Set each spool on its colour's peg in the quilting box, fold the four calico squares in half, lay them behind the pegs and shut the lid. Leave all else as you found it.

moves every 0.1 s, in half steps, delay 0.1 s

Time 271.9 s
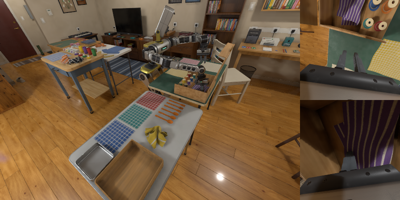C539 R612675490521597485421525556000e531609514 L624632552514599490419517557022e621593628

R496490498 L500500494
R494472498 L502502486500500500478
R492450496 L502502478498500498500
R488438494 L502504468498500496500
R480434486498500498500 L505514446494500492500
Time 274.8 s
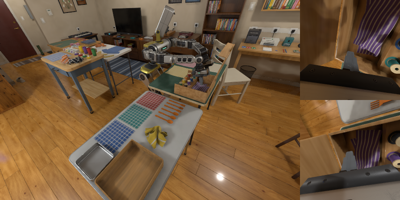C539 R601648478524595480422532554000e517596506 L628647516532590471426543552000e605601604

R500508496 L500512496
R502508496 L500510496496500498500
R502510496498500500500 L500510496
R502510496 L502510496496502500500
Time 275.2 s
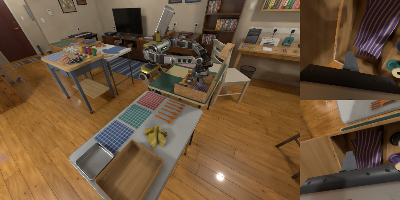C539 R601650477524595479423532555000e518597506 L628649516533589468427545551000e606603605

R502510496 L500512496
R500510496 L500512496498502500500
R500508496498500500500 L500512496496502500500e504500502
R500508496 L500510496
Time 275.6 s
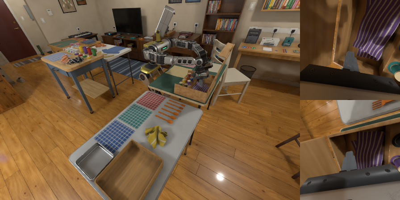C539 R601652476524595478423532554000e518598506 L628652515532588466428546551000e606605605

R502508496 L500510496496500500500
R502510496 L500512496
R502510496498502500500 L502512496498502500500
R502510496 L502510496496502500500
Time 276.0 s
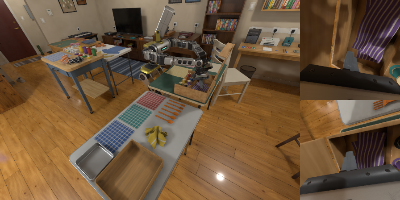C539 R602654475524594477423533554000e519599506 L628654514532587464428548550000e607605606

R502510498 L500510496
R500510496 L500510496496500500500
R500510496498500500500 L500510496496502500500
R502510496 L502512498
